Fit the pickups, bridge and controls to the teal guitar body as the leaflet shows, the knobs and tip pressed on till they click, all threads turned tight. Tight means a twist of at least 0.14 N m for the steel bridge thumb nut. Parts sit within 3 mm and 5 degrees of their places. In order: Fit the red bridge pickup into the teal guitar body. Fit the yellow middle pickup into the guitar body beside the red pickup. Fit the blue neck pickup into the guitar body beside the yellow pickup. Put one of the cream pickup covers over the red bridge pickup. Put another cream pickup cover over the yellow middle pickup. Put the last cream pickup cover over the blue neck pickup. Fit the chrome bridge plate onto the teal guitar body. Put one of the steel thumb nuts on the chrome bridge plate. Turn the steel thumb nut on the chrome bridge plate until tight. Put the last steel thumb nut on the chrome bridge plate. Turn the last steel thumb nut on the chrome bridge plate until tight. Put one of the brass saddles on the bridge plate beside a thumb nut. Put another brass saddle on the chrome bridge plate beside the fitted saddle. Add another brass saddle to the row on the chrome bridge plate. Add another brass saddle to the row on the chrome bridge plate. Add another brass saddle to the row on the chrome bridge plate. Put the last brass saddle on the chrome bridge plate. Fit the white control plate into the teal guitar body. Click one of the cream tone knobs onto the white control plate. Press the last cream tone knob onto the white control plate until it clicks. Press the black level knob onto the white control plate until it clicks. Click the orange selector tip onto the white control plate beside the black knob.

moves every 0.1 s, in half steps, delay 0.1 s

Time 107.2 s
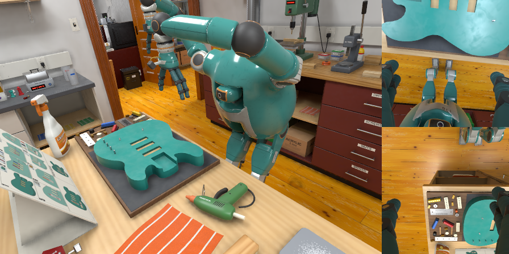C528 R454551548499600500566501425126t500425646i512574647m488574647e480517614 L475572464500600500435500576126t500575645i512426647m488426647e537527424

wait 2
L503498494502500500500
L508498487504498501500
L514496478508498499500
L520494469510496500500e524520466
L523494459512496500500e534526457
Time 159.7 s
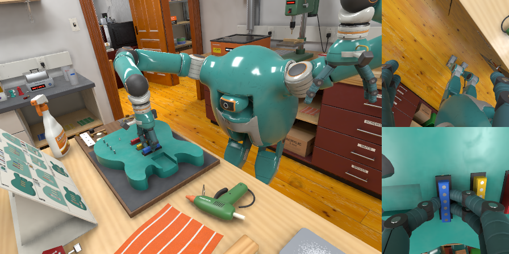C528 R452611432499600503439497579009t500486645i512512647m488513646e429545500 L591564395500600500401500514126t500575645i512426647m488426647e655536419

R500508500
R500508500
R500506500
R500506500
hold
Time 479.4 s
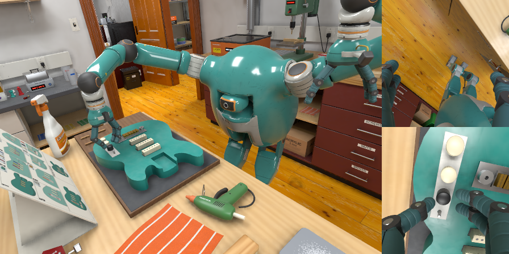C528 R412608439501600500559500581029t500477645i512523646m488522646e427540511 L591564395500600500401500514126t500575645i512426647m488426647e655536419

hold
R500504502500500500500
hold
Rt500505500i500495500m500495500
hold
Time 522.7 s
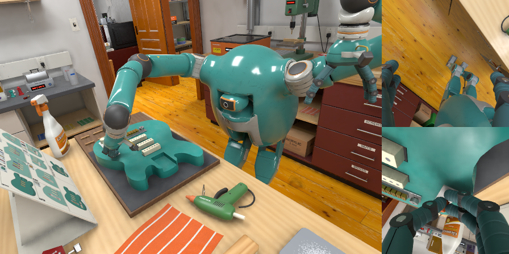C528 R420610430462578550453531417000t500493645i512506646m488507646e447549472 L591564395500600500401500514126t500575645i512426647m488426647e655536419

Rt500502499i500499500
Rt500503499i500498499m500498499
Rt500503499i500497499m500497499
Rt500503499i500497499
Rt500504498i500496499m500497499
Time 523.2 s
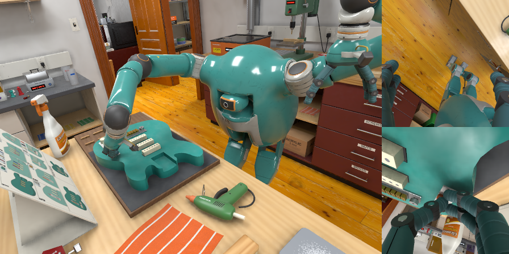C528 R420610430462578550453531417000t500495644i512505645m488506645e447549472 L591564395500600500401500514126t500575645i512426647m488426647e655536419

R500494500i500497499
R500488500t500499500i500499500m500500501
R500482500494500497500t500497501i500502500m500503501
R498480502487502492500t500491501i500508501m500508501
R497484504482504489500t500486501i500514501m500513501
R497492506478504488500t500486501i500514501m500512501
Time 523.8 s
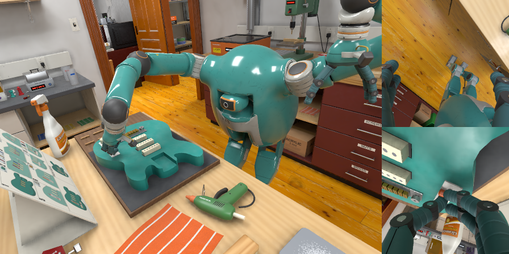C528 R420606430465581547454528416000t500492644i512507646m488508646e446546475 L591564395500600500401500514126t500575645i512426647m488426647e655536419

R495494505476504486500
R495494507474504485500m500504500
R495498507474504485500
R495498507474504483500
R494500509476504484500
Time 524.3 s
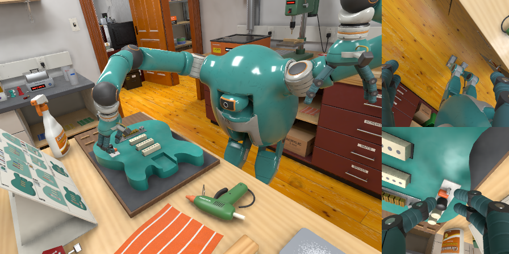C528 R419605431478593528454515413024t500479645i512520647m488520647e437542488 L591564395500600500401500514126t500575645i512426647m488426647e655536419

R494502509476504486500
R495504507474504485500
R495504507474504485500
R496502510474504485500
R496502510474504485500
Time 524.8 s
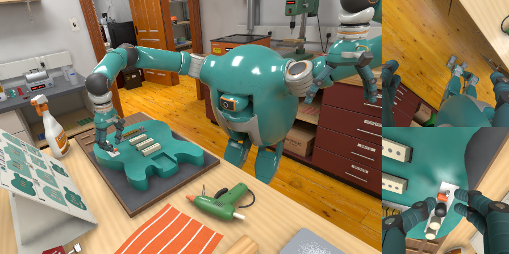C528 R418605432492600505451500413025t500479646i512520647m488520647e429543503 L591564395500600500401500514126t500575645i512426647m488426647e655536419

R495504507476504486500
R495504507476504488500
R497504508481502491500e491504543
R497502508487502492500e495500528
hold
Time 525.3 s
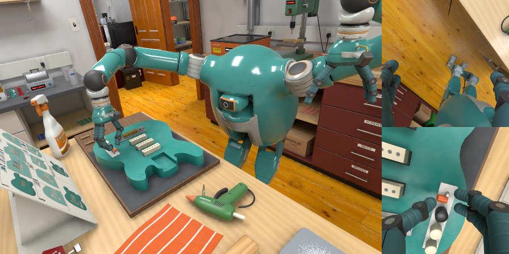C528 R417606434504598483448488416025t500479646i512520647m488520647e424545517 L591564395500600500401500514126t500575645i512426647m488426647e655535419

hold
hold
hold
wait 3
R502502498
R502502498498500500500
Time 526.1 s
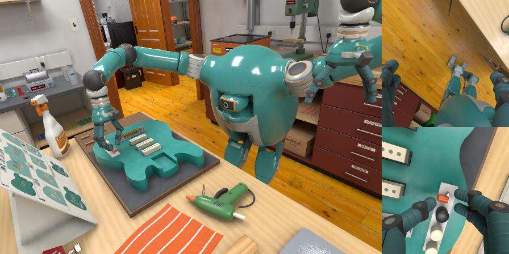C528 R417606434506598481447487416025t500479646i512520647m488520647e424545519 L591564395500600500401500514126t500575645i512426647m488426647e655536419

R500500500
hold
hold
R500502500
R502504500
R504508501502498500500
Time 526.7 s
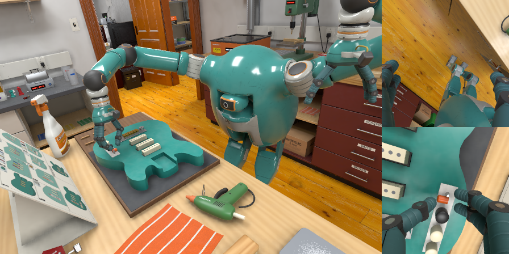C528 R417606434506598480447486416025t500479646i512520647m488520647e424545519 L591564395500600500401500514126t500575645i512426647m488426647e655536419

R502510500
R502512500500498500500
R502512500500498500500
R500510500500498500500
R500510500500498500500
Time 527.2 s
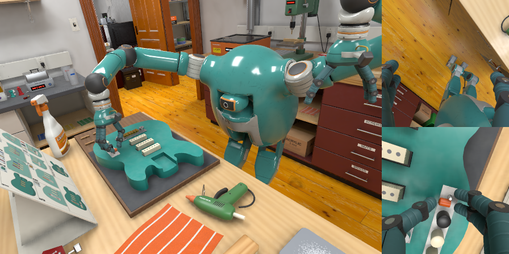C528 R418609435506598481448486415025t500479646i512520647m488520647e424546519 L591564395500600500401500514126t500575645i512426647m488426647e655536419

R500510500500498500500
R500508500
R500504500
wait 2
R500502498t500505500i500494500m500495500
hold
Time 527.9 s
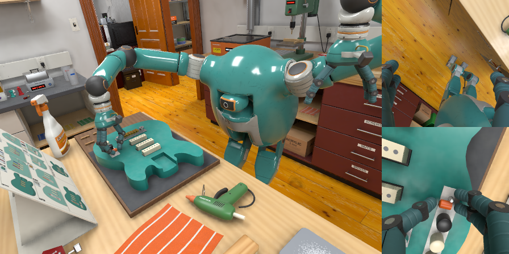C528 R418611435506598481450486415025t500479645i512520647m488520647e424547519 L591564395500600500401500514126t500575645i512426647m488426647e655536419

Rt500505500m500495500
R500502500t500505500i500494500m500495500
Rt500505500i500494500m500495500
Rt500499500i500494500m500500499
Ri500494500
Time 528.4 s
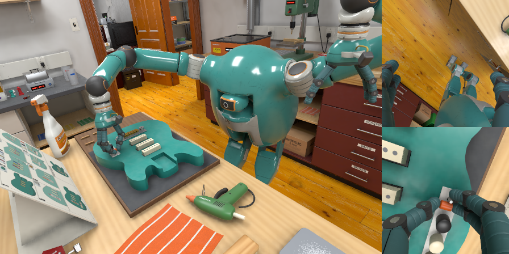C528 R418611434506598481450486415013t500484646i512512647m488516647e424547518 L591564395500600500401500514126t500575645i512426647m488426647e655536419

Rt500499499i500494499m500500499
Rt500503499i500499499m500498500
R500498502t500506498i500498498m500495499
R500492500t500507498
R500484500i500498499m500494498
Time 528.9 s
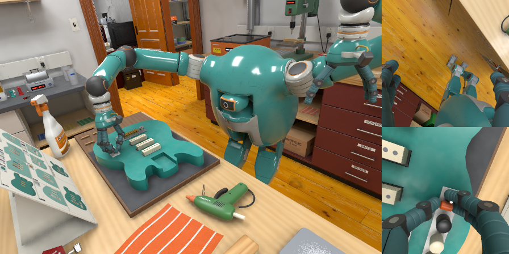C528 R418611434506598481450487415010t500485645i512507646m488516647e424547519 L591564395500600500401500514126t500575645i512426647m488426647e655536419

R500480498
R505482497500502500500t500504499m500493498
R511486494500504500500
R514492490
R516498489500502502500i500499500
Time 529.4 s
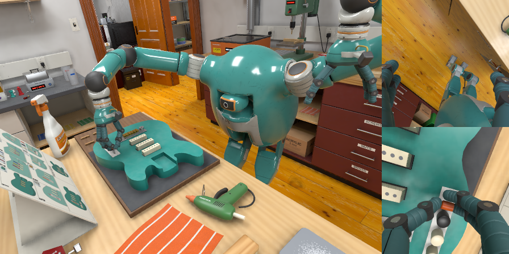C528 R419607434506598481448486416007t500486645i512505645m488516647e424546518 L591564395500600500401500514126t500575645i512426647m488426647e655536419

R516504491t500505498
R514508492498502500500
R507514495498504500500
R502516498
R500516500
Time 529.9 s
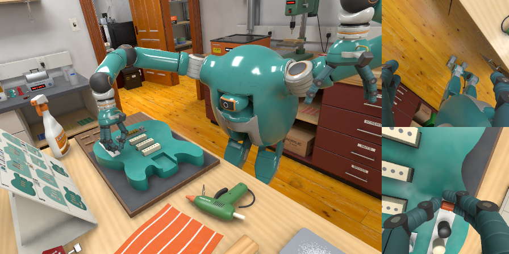C528 R423608431505598480446485417007t500486645i512504645m488516647e424546517 L591564395500600500401500514126t500575645i512426647m488426647e655536419

R500510500
R500504500
hold
hold
R500502500
R500504500
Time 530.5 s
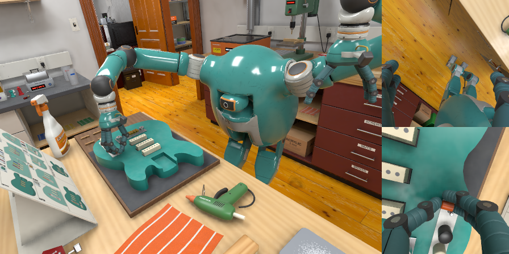C528 R423611431505598480446485417007t500487645i512504645m488516647e424547517 L591564395500600500401500514126t500575645i512426647m488426647e655536419

R500504500
R500504500
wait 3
Rt500502499m500496499
Rt500501500m500499500
Rt500498500i500502500m500502500
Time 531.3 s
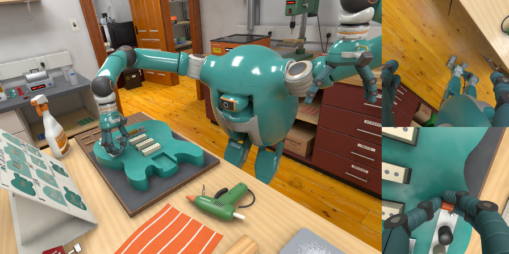C528 R423611431505598479446485417007t500486645i512504645m488516647e424547517 L591564395500600500401500514126t500575645i512426647m488426647e655536419

Rt500497500i500503500m500503500
Rt500496500i500505500m500505500
Rt500493500i500512501m500507500
Rt500492500i500513501m500507500
Rt500492501m500503500
